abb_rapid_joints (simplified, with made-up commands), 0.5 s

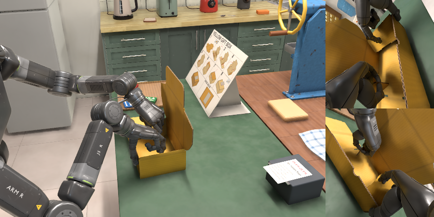R joints 33 9 -45 107 5 -92 24, 466 -21 67, 10 -15 -98, 94 35 4, 77, tips 15 1 124, 24 92 125, 7 93 126, -10 40 66, -21 39 60. L joints 41 35 -46 95 52 -60 -26, 529 142 34, 26 12 -96, -49 87 -2, 0, tips 17 -38 105, 19 -53 106, 7 -46 61, -10 -43 56, -22 -42 51. Torso joints 346. Base. Camera 331 -809 688, 20 85 -49, 97 -25 -3
T_ROB_R: MoveAbsJ [33.5,8.8,-44.9,107.3,4.7,-92.1,24.3], v10, fine, tool0;
T_ROB_R: g_MoveTo 76.5;
T_ROB_R: Set_thumb [15.0,1.3,123.8];
T_ROB_R: Set_index [23.8,92.5,125.4];
T_ROB_R: Set_middle [6.7,93.1,125.5];
T_ROB_R: Set_ring [-9.7,40.4,66.0];
T_ROB_R: Set_little [-21.1,38.8,59.7];
T_ROB_L: MoveAbsJ [41.3,34.8,-46.1,94.8,51.5,-60.0,-25.7], v10, fine, tool0;
T_ROB_L: g_MoveTo 0.0;
T_ROB_L: Set_thumb [16.5,-38.1,104.9];
T_ROB_L: Set_index [19.2,-52.8,105.9];
T_ROB_L: Set_middle [6.6,-45.7,61.5];
T_ROB_L: Set_ring [-10.0,-42.7,55.5];
T_ROB_L: Set_little [-22.0,-41.9,50.6];
Set_torso [346.3];
Set_base [0.0,0.0,0.0];

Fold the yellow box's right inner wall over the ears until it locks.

T_ROB_R: MoveAbsJ [40.3,9.6,-50.0,101.4,9.8,-97.8,33.9], v60, fine, tool0;
T_ROB_R: g_MoveTo 74.0;
T_ROB_R: Set_thumb [14.3,2.9,124.3];
T_ROB_R: Set_index [23.5,92.3,125.5];
T_ROB_R: Set_middle [5.9,90.8,125.5];
T_ROB_R: Set_ring [-9.8,40.5,66.0];
T_ROB_R: Set_little [-20.8,38.7,59.8];
T_ROB_L: MoveAbsJ [40.3,34.5,-46.8,93.2,51.5,-59.0,-26.6], v30, fine, tool0;
T_ROB_L: g_MoveTo 0.6;
T_ROB_L: Set_thumb [21.3,-61.7,88.9];
T_ROB_L: Set_index [24.4,-33.0,91.6];
T_ROB_L: Set_middle [6.6,-44.8,62.9];
T_ROB_L: Set_ring [-10.1,-42.5,55.6];
T_ROB_L: Set_little [-21.5,-41.5,51.0];
Set_base [-0.2,-0.1,0.0];
